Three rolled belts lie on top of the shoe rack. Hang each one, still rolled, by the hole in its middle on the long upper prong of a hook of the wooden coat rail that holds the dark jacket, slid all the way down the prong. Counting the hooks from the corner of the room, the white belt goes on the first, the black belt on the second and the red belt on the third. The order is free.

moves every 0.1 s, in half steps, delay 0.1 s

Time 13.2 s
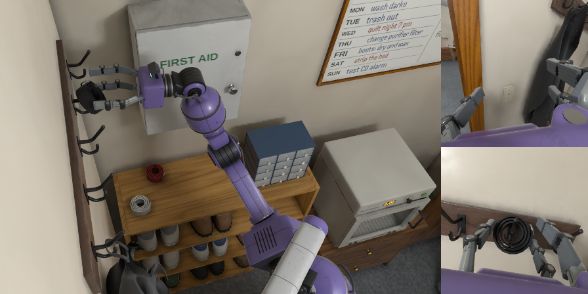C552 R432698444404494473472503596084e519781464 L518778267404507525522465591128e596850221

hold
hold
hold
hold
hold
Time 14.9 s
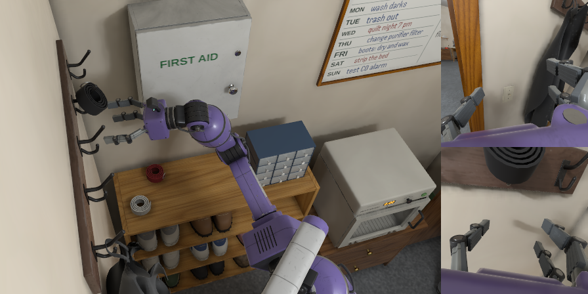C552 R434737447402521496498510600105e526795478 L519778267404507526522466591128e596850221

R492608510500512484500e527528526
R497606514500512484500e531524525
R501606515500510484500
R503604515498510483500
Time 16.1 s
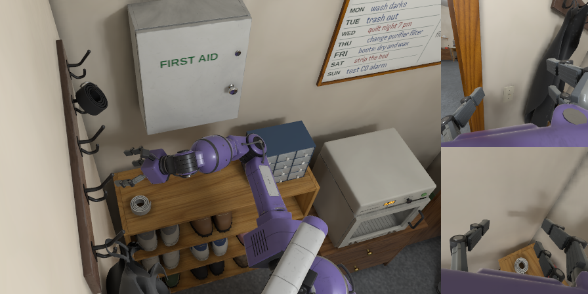C552 R436807457415550518525508596105e546812492 L518778267404507526522465591128e596850221

R516604522501508488500e531510509
R516604520501508488500e527504506
R516602522499508487500e523506505
R518604522498508489500e523508505
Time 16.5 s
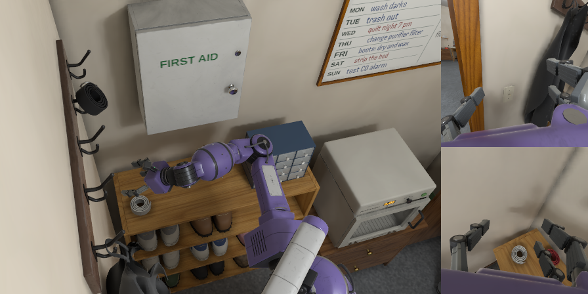C552 R439830462421557523532505595105e553815494 L519778267404507526522465591128e596850221

R519604525498508489500e523508505
R520602523498508489500e514504501
R520602523501508488500e510504502
R520600523500508490500e508502502
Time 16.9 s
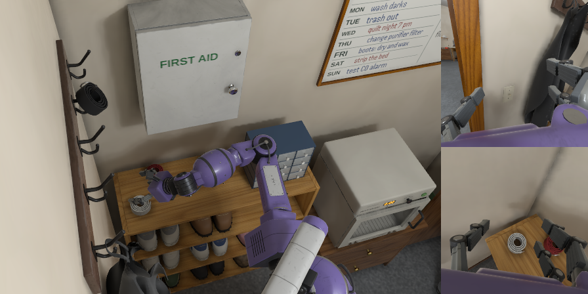C552 R443853467428563528538503592105e558817495 L519778267404507525522465591128e596850221

R518596522498506489500e504500501
R518590520498506489500e498502500
R515568516499506494500e496502499
R510546510501504496500e496498499
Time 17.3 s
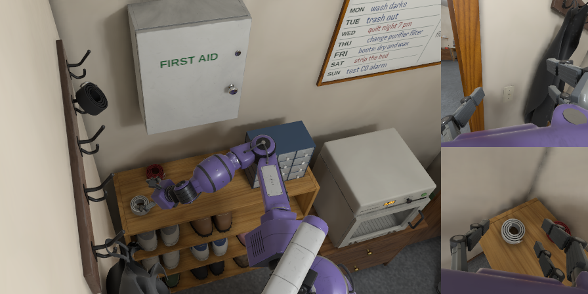C552 R447873472434569531543501590105e559817496 L518778267404507525522465591128e596850221

R505522503e496498499
R502506500
hold
hold
R490512508
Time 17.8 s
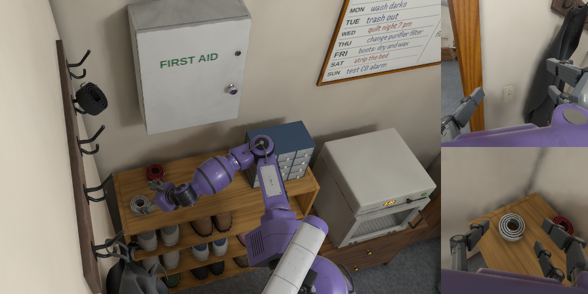C552 R447878472435569532544500590105e558817496 L519778267404507525522465591128e596850221

R480524514
R474534517
R474538515
R479536512
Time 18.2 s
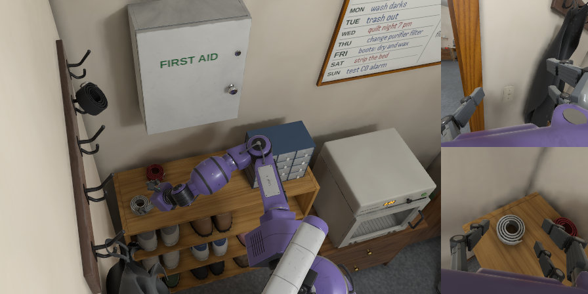C552 R444882475435569532544500590105e555817495 L519778267404507525522465591128e596850221

R486534509
R489530506
R491524504e481490494
R493512503e487490495
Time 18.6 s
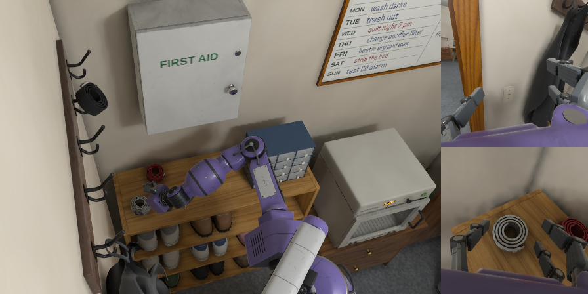C552 R440890477435569532544500590105e550817494 L519778267404507525522465591128e596850221

R500504502e498498500
hold
hold
R498500500500500500460
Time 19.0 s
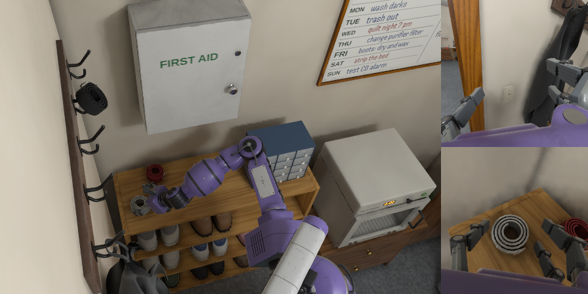C552 R439892478435569532544500590105e548816493 L519778267404507525522465591128e596850221

R498500500500500500460
R500500500500500500460
hold
hold
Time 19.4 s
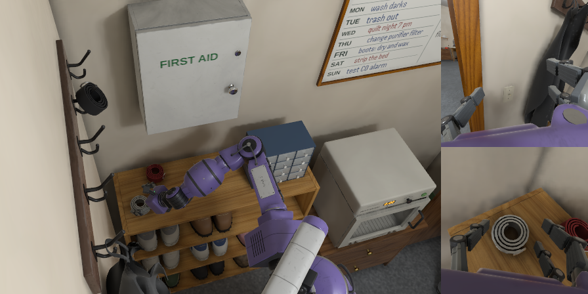C552 R439892477435569532544500590104e548816493 L518778267404507525522465591128e596850221

R500500500500500500460
R500500500500500498460
R500500500500500498490
R500502500500500500490
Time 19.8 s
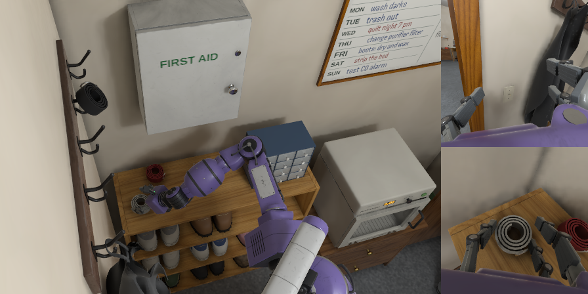C552 R439891477435569532544500590079e548816493 L519778267404507525522465591128e596850221

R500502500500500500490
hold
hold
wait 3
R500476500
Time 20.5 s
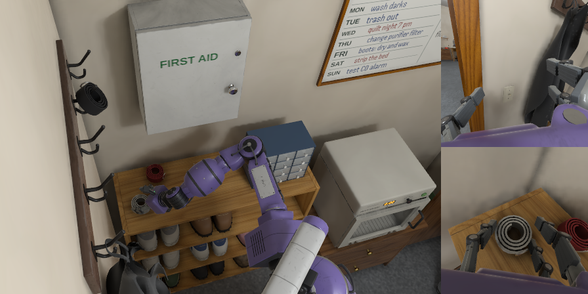C552 R439891477435569532544500590079e548816493 L519778267404507525522465591128e596850221

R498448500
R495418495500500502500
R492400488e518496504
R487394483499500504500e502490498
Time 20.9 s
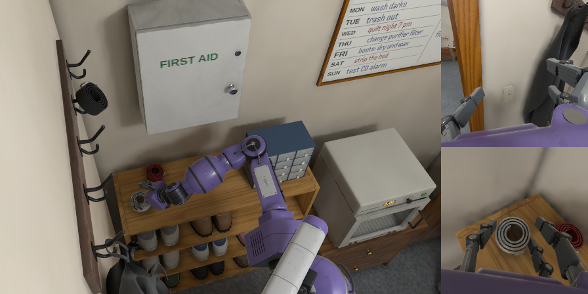C552 R439881477435569531544500590080e552817494 L518778267404507526522465591128e596850221

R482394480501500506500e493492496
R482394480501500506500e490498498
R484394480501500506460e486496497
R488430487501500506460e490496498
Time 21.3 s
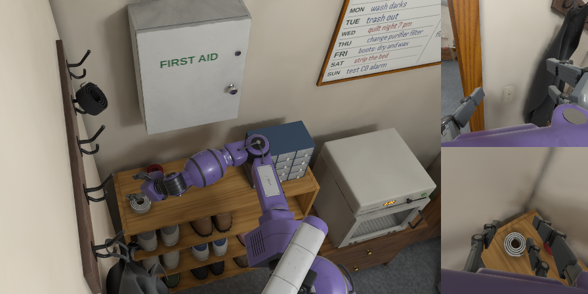C552 R436858473433567531543502590069e552815494 L518778267404507526522465591128e596850221

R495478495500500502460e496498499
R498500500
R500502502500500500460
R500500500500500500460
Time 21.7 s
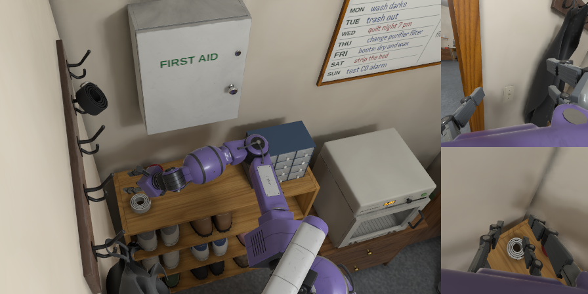C552 R434849471431566531543503590041e550815494 L518778267404507525522465591128e596850221

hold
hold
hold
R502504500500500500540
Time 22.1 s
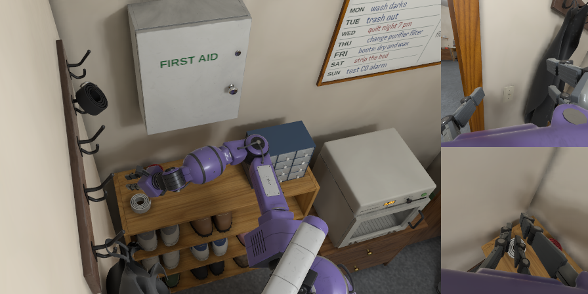C552 R435849471431566531543503590003e550815494 L519778267404507525522465591128e596850221

R512520503500506498540
R523540505501510496540
R533564507499514496540
R537582510499516496540
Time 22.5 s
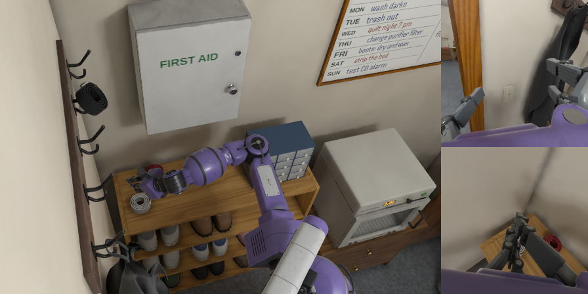C552 R437853472433567534547502588000e551815494 L519778267404507525522465591128e596850221

R537590510501516494540e502496500
R531584507501514494540e496492499
R522566503499510496540e494492499
R514544503498506498540
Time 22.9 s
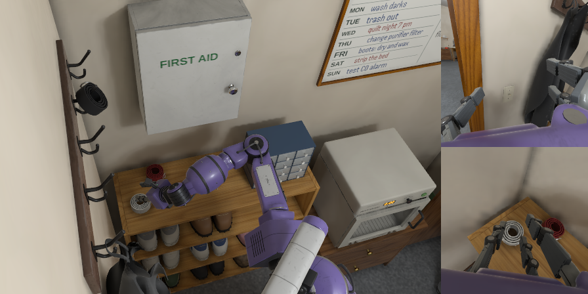C552 R445872474440569541557500582040e551815494 L519778267404507525522465591128e596850221

R508522502500502498540
R504506501500500500540
R500500500500500500535
hold
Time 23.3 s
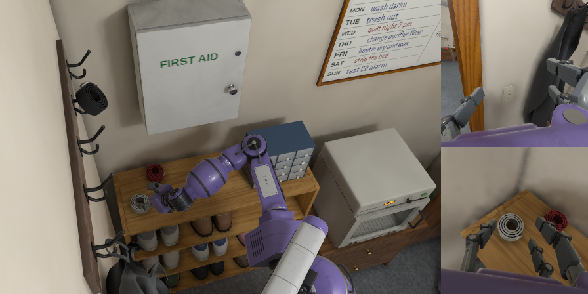C552 R447878474442569542559500581090e551815494 L518778267404507525522465591128e596850221

hold
hold
hold
R490510506
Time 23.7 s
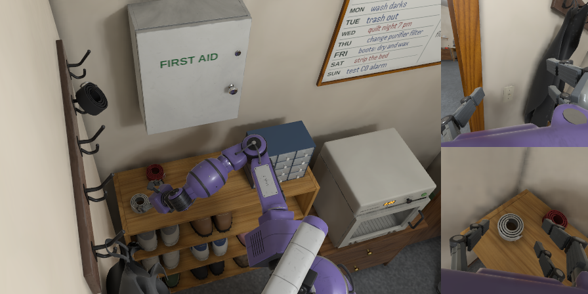C552 R447878474442569543559500581105e550815494 L518778267404507525522465591128e596850221

R479524514
R473534519
R476538517
R480536514
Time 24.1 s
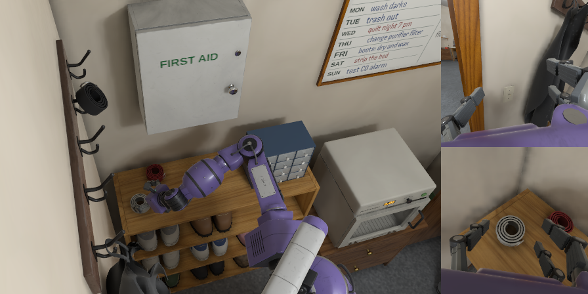C552 R442883477442569543559500581105e547814493 L518778267404507525522465591128e596850221

R485534511
R488530510
R490524506
R495514503
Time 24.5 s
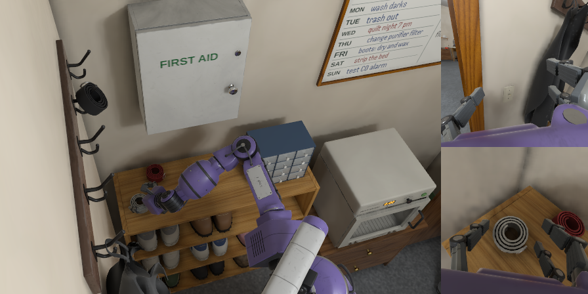C552 R439890479442569543559500581105e542813491 L519778267404507525522465591128e596850221

hold
hold
R502500500500500498460
R500500500500500498460
R500500500500500500460
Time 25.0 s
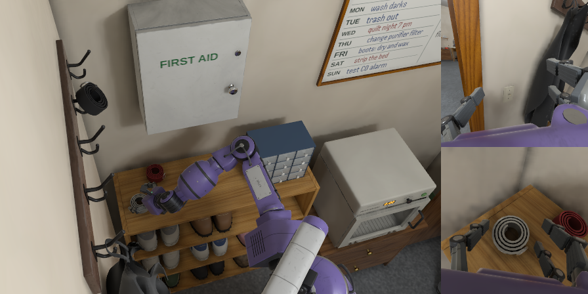C552 R438892480442569543559500581105e541813491 L519778267404507525522465591128e596850221

hold
R500500500500500500460
R500500502500500500460
R500500502500500500490
